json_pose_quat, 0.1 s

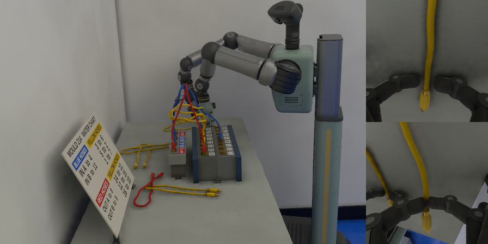R 558 -184 36, -35 23 -91, 28 -90 -33, 0, tips 0 -11 129, 23 84 142, 0 7 132, -23 84 143. L 480 -97 -1, -12 1 -99, 30 -95 -5, 15, tips 0 17 127, 23 -102 129, 0 -16 130, -23 -101 131. Base. Camera -31 2055 726, 28 -91 -30, -96 -27 -5
{"right": {"position": [0.558, -0.184, 0.036], "rotation": [0.145, -0.962, -0.171, 0.155], "gripper": 0.000, "thumb": [0.000, -0.011, 0.129], "index": [0.023, 0.084, 0.142], "middle": [0.000, 0.007, 0.132], "ring": [-0.023, 0.084, 0.143]}, "left": {"position": [0.480, -0.097, -0.001], "rotation": [0.016, -0.987, -0.151, 0.057], "gripper": 0.015, "thumb": [0.000, 0.017, 0.127], "index": [0.023, -0.102, 0.129], "middle": [0.000, -0.016, 0.130], "ring": [-0.023, -0.101, 0.131]}, "base": [0.000, 0.000, 0.000]}

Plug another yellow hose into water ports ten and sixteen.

{"right": {"position": [0.558, -0.183, 0.036], "rotation": [0.146, -0.962, -0.172, 0.156], "thumb": [0.000, 0.006, 0.117], "index": [0.023, 0.078, 0.145], "middle": [0.000, -0.021, 0.107], "ring": [-0.023, 0.088, 0.141]}, "left": {"position": [0.480, -0.096, -0.006], "rotation": [0.018, -0.987, -0.152, 0.058], "gripper": 0.017, "thumb": [0.000, 0.018, 0.130], "index": [0.023, -0.103, 0.129], "middle": [0.000, -0.015, 0.131], "ring": [-0.023, -0.103, 0.129]}}
